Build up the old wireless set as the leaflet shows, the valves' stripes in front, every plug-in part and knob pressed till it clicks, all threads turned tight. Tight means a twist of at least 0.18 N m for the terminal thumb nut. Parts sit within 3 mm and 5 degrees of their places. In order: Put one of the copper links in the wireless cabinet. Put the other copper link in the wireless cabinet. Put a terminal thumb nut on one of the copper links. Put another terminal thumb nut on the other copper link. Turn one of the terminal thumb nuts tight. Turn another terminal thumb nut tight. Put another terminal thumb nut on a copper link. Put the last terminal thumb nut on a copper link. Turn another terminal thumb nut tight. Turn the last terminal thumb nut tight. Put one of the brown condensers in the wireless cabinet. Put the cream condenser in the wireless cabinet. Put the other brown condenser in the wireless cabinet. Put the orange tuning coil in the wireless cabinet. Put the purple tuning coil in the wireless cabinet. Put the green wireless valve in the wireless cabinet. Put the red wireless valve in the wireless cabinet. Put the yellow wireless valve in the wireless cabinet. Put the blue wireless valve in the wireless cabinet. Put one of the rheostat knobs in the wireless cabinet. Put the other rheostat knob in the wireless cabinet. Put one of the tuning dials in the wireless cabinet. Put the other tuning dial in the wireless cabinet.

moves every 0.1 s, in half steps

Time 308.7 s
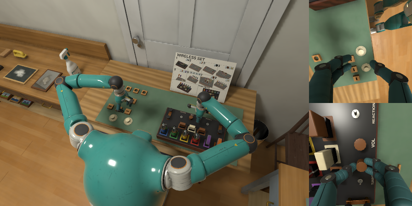C556 R549754385500600501534499594016t500483646i512516647m488517646e584691318 L436726393500600499442500419042t500530645i512471647m488471647e361672400

hold
R500502500t500521490i500483493m500484494
R500508500t500530483i500476489m500477490
R500512500i500475489
R500512500i500475488m500476489
R500514500
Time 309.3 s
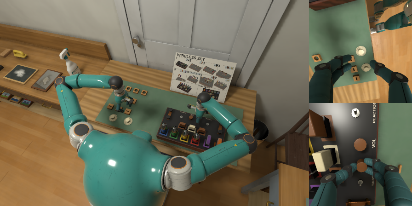C556 R549755384500600501534499594015t500485645i512516646m488517646e584692318 L436726393500600500442500419042t500530645i512471647m488471647e361672400

R500518500
R500522500
R500526500
hold
hold
hold
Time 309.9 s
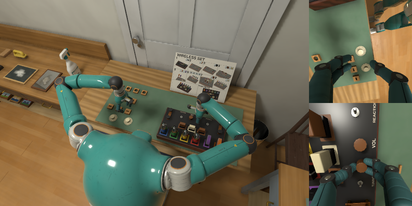C556 R549755385500600502534498594014t500484644i512515646m488516645e584692318 L435726393500600499442500419042t500530645i512471647m488471647e361672400

R501502502500500500500 L501500504
hold
hold
L500498500
hold
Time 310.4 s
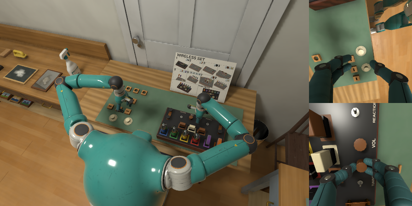C556 R549755385500600502534498594014t500484645i512515646m488516646e584692318 L436726393500600500442500419042t500530645i512471647m488471647e361672400

R501504502498500501500
Rt500523489i500482493m500482493 L497502503
Rt500508497i500494498m500494498 L478502508500496500500
R498502501t500499500i500501500m500501500 L454504515500494500500
Rt500498500i500502500m500502500 L433510521500492500500
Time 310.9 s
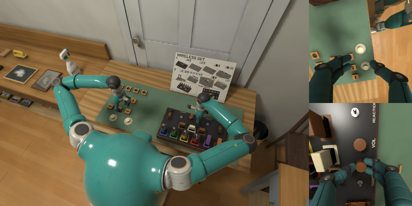C556 R549755385500600501534499594017t500482645i512516646m488517646e584692318 L431726395500600500444500417042t500530645i512471647m488471647e356671396

R498500501t500498500i500503500m500503500 L420518526500490500500
R500486500t500497500i500504500m500504500 L414530526500488500500
R500470500t500489500i500512500m500512500 L417542525500488500500
R500452500498504501500 L427558523500486500500
R500440500498508501500i500508500m500507500 L438574521500486500500
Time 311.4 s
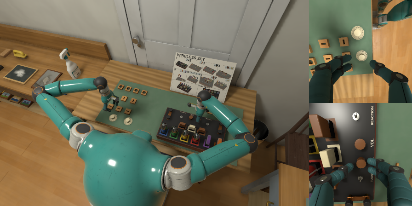C556 R549749385500600501535499594036t500473645i512526646m488527646e584689318 L409736402500600499453500412042t500530645i512471647m488471647e338669380

R499428498498510501500 L452584516500488500500
R499422496498510501500 L464588511500488500500
R497424493498510501500 L478582508502490499500
R496436489497510499500 L489574504502490499500
R494452483497508499500 L494560502e506524511
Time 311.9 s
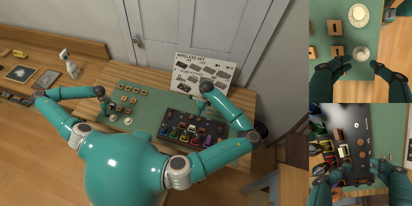C556 R549729383500600500544500590042t500470645i512529646m488529646e585680318 L401758405501600499463500407042t500530645i512471647m488471647e335674378

R493468481498506501500 L498546501501496502500e507514512
R495484487 L500526500e505510509
hold
hold
hold
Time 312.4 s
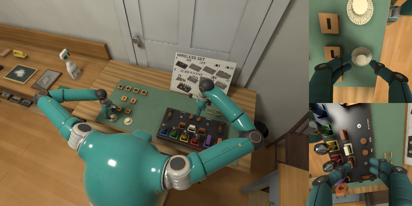C556 R548725380500600499546501589042t500470645i512529646m488529646e585678317 L401764405500600500464500407042t500530645i512471647m488471647e336677380

L499512498
L496524495501498497500
L497528497
L499522498500500500500
R500500500 L500512500
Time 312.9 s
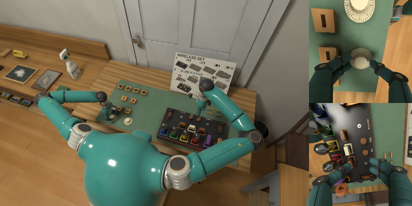C556 R547725380500600499546501589042t500470645i512529646m488529646e585678317 L400769404501600500465501406042t500530645i512471647m488471647e336679380

hold
hold
hold
R474500504 Lt500495500i500506500m500505500
R443500508
R419502511500502500500 Lt500495500i500506500m500505500
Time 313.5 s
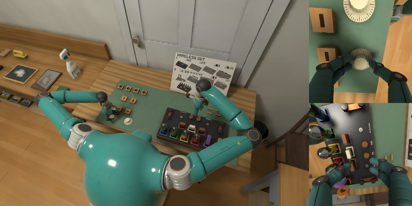C556 R544725381500600499546501589042t500470645i512529646m488529646e583679320 L400770404501600500465500406037t500528645i512474647m488473647e336679380

R409502513 Lt500495500i500506500m500505500
R399502515 Lt500495500i500506500m500505500
R394504514 Lt500495500i500506500m500505500
R394506514 Lt500500499i500501500m500505500
R392506515e441500569 L500498500t500498499i500503499m500501499
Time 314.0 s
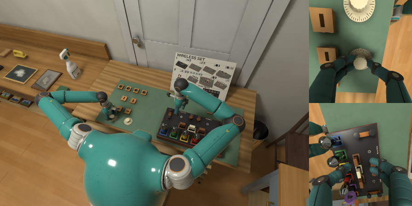C556 R515726385500600499547501588042t500470645i512529646m488529646e572681339 L400770404501600500465500406026t500523646i512480648m488480647e336679380

R392508515500502500500 L499480498500496500500t500493498i500506498m500504498
R392508515 L500458500500492500500t500488497i500509497m500507498
R394510514501502502500 L498438501500484500500t500489497i500508497m500506498
R394512514 L496422501500478500500m500507498
R396516513 L491408504500472500500t500491497
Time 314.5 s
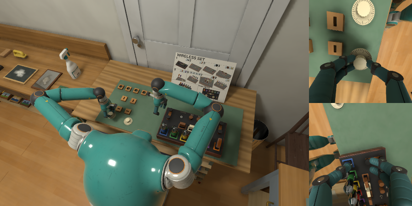C556 R486728389500600499548501588042t500470645i512529646m488529646e552681356 L400757404501600500475501403023t500521645i512481647m488481646e334673377

R394518514 L484400508500468500500
R394520514 L473398512499466498500t500490497i500509497m500508498
R397524515 L461402517499468498500t500488496i500510497m500509497
R399528515502502499500 L447412524498468501500t500487495i500511496
R400532512 L434428529498468501500m500509497
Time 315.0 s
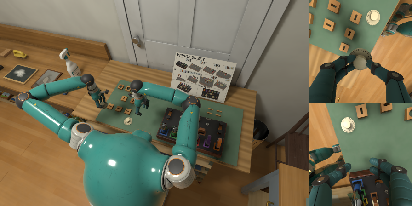C556 R458735393500600499549501587042t500470645i512529646m488529646e527683366 L391731408501600500505500400023t500521645i512481647m488481646e330660365

R401540514 L429448533500470500500
R404548512 L431468532500474500500
R412558512 L440484527500478500500
R425568511501502502500 L453492522500484500500
R445572508 L474498512500492500500
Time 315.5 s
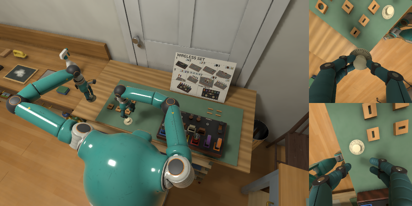C556 R434749396500600499550501587042t500470645i512529646m488529646e502689367 L374723416501600500528500404023t500521645i512481647m488481646e328655357

R463572505
R482562503503500501500 L500500500501500502500
R494548500
R498528501
hold
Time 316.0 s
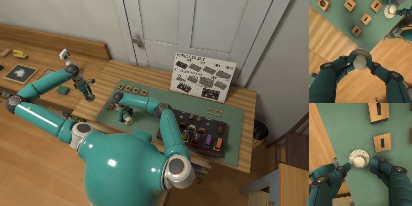C556 R428763396500600499550501587042t500470645i512529646m488529646e496697365 L373723417501600501529500404023t500521645i512481647m488481646e328655356

hold
hold
hold
R501512497
R498526494
R498528494
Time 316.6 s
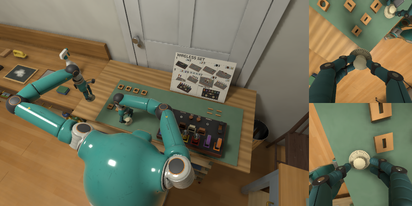C556 R428766396500600499550501587042t500470645i512529646m488529646e495698365 L373723417501600501529500404023t500521645i512481647m488481646e328655356

R499522498
R500512500
hold
hold
Rt500503500i500497500m500497500
Rt500504500i500496500m500496500
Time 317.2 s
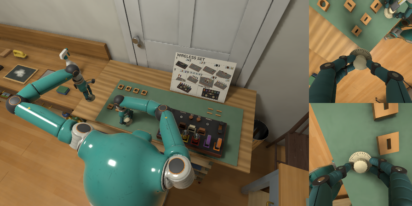C556 R428769396500600499550501587040t500471645i512528646m488528646e495700364 L373723417501600501529500404023t500521645i512481647m488481646e328655356

hold
Rt500504500i500496500m500496500
Rt500504501i500496501m500496501
Rt500504501i500496501
Rt500504500i500495500m500496500
